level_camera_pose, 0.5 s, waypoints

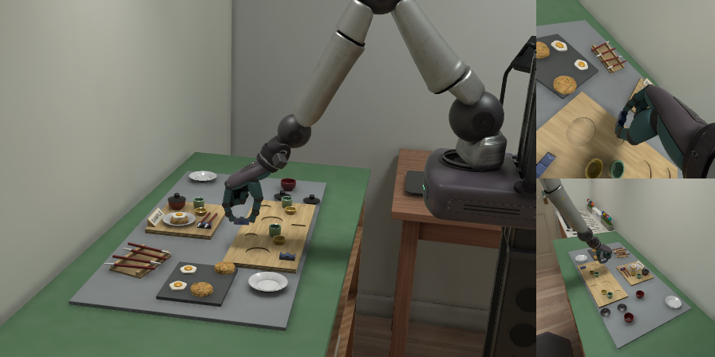R -46 604 1401, 0 100 0, -100 0 5, 19, tips 15 23 124, 15 69 125, 6 44 65, -10 41 58, -22 41 53. Base. Camera 689, 1 34 94, 100 -3 0
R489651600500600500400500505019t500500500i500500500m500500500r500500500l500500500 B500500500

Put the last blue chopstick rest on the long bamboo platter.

R516652620500600499401501515004t501507498i501493498r499501499
